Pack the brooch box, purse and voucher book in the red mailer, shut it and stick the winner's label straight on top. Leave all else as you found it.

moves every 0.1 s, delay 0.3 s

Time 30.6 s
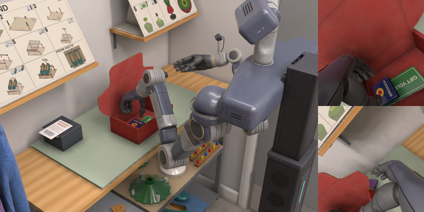C533 R524707651415533459465522591091t515494625i521599626m504601625r487601622l472601604e601747605 L475730606499600500577501436035t515478625i521429625m504428625r488428622l473426609e511734537

R493511503508502483500 L498499492499517507500t500498500i500501500m500501500
R493511504508501483500 L498500492499517507500t500495499i500502500m500502500
R492511504507501483500 L498501492499516507500t501491498i500504499m500503499
R492512504507501483500 L498501493499516507500t500501500i500499500m501500500
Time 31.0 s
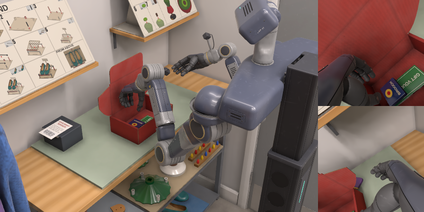C533 R522713654424555465472521594094t515492624i521601625m504601625r487601622l472601604e600743614 L474727604491600500563505423030t515476624i521432625m504430625r488430622l473428609e510735534

R492512504508501483500 L498500493499516507500
R493512504508502483500 L498500493499517507500m500498501
R493512504507502484500 L498500493499517507500
R492512503507501484500 L497501493499516507500
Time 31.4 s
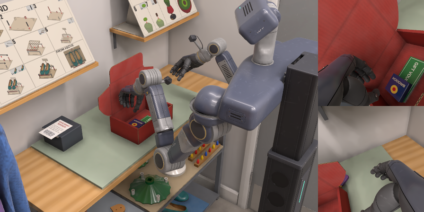C533 R519719656441576473478517596094t515492624i521601625m504601625r487601622l472601604e596738622 L473728602480598501541510409025t516472623i521433625m504432625r488430622l473428609e509737528

R492512504507501483500 L497501493499516507500
R492513504507501483500e488485515 L497500493498517507500
R492513504507501483500 L497501494498517507500
R492513504507502483500 L496501494499516507500
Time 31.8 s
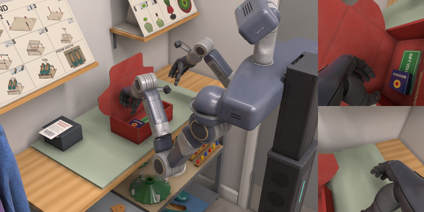C533 R516726659463591483484511598094t515492624i521601625m504601625r487601622l472601604e591733627 L471728599470595506516511402030t515476624i521431625m504430625r488430622l473428609e508739524

R492513503507502484500 L495502494499516507500
R494510502506501487500 L495502494499517508500
R496507502505500491500 L495502494499517508500
R498503501503500495500 L495502495499517507500
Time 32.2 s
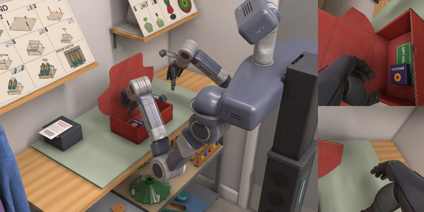C533 R514732662488599494488505599094t515492624i521601625m504601625r487601622l472601604e585727632 L469728597462592513489509401030t515476624i521431625m504430625r488430622l473428609e506740521

L495502495498517507500
L495502495498516507500
R501500499 L495502495499516507500
L495502494499517507500
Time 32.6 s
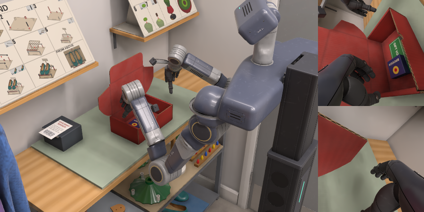C533 R512735663500600500489500599094t515492624i521601625m504601625r487601622l472601604e582725633 L466729596457587522463505407030t515476624i521431625m504430625r488430622l473428609e504739518

L494503494499516507500
L495502496499513506500
L497501497499509504500
L499500498500505502500
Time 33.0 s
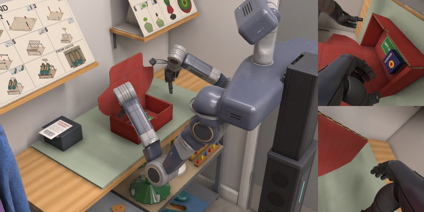C533 R512735663500600500489500599094t515492624i521601625m504601625r487601622l472601604e582725633 L463730594454583532440497420030t515476624i521431625m504430625r488430622l473428609e501738516

hold
hold
hold
hold
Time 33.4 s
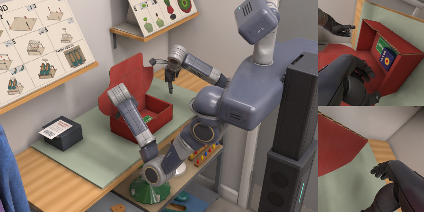C533 R512735663500600500489500599094t515492624i521601625m504601625r487601622l472601604e582725633 L462731593454581537431494428030t515476624i521431625m504430625r488430622l473428609e500738516

hold
R501499500
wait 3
L501504498
L501509498
L501514498
L501517498
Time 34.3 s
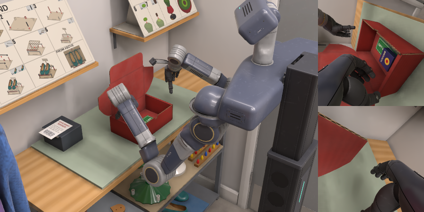C533 R512735663500600500489500599094t515492624i521601625m504601625r487601622l472601604e582725633 L462731593454581537432494427030t515476624i521431625m504430625r488430622l473428609e501738515

L501518499499499500500
L501517499
L501514499500500500500
L501510498
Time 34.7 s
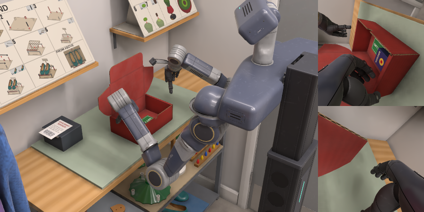C533 R512735663500600500489500599094t515492624i521601625m504601625r487601622l472601604e582725633 L462739593454581536432493427030t515476624i521431625m504430625r488430622l473428609e504741513

L501505499
L501501499
hold
Lt500496500i500504500m500504500r500505500l500504500
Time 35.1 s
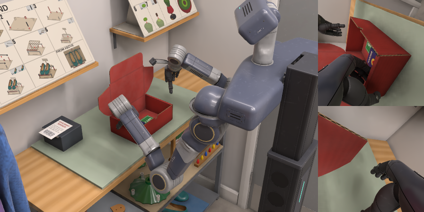C533 R512735663500600500489500599094t515492624i521601625m504601625r487601622l472601604e582725633 L462744593454581536432493427030t515476624i521431625m504430625r488430622l473428609e507742512

Lt500495500m500505500r500506500l500505500
Li500505500m500505500r500506499l500505500
Lt500496500i500505500m500505500r500506499l500505500
Lt500496500i500505500m500505500r500506500l500505500
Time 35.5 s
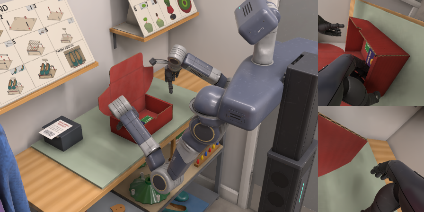C533 R512735663500600500489500599094t515492624i521601625m504601625r487601622l472601604e582725633 L462744593454581536432493427025t515473624i521434625m504433625r488434622l472431609e507743512

Li500505500m500505500l500505500
Lt500497500i500505500m500505500r500505500l500505500
Lt500496500i500505500m500505500r500506500l500505500
Li500505500m500506500l500505500
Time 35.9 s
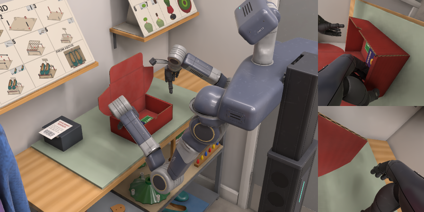C533 R512735663500600500489500599094t515492624i521601625m504601625r487601622l472601604e582725633 L462744593454581536432493427014t515468624i521439625m504439626r488441622l472437609e507743512

Lt500496500i500501500m500506500r500505500l500505500
Lt500501500m500506500l500505500
Lt500494498i500504499m500501499r500504500l500505500
Lt501488496i499507498m500501498r500502499
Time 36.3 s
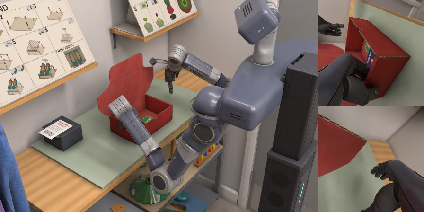C533 R512735663500600500489500599094t515492624i521601625m504601625r487601622l472601604e582725633 L462744593454581536432493427007t515466625i521443626m504445626r487447622l472443609e507742512

Lt501483494i499508497m501502497r500502499
L500499498t501484495r501503499
L498499495i500508497m500504498r501503499l501501500
L495499491
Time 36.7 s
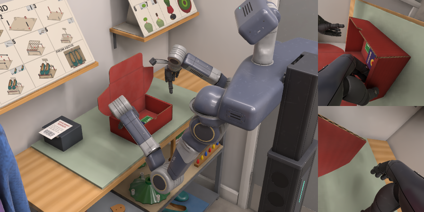C533 R512735663500600500489500599094t515492624i521601625m504601625r487601622l472601604e582725633 L462744593454581536432493427005t515465624i521445625m504445625r487448622l472448609e507742512

L490499483r500504498
L485499476
L482499471
L480500469
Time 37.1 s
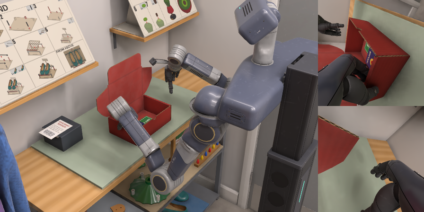C533 R513735663500600500489500599094t515492624i521601625m504601625r487601622l472601604e582725633 L460744589454581536432493427005t516465624i522444626m504445625r487448622l473449609e507743510

L480499468
R499500499 L480499468
R489501498 L479500468
R477502496 L479500467
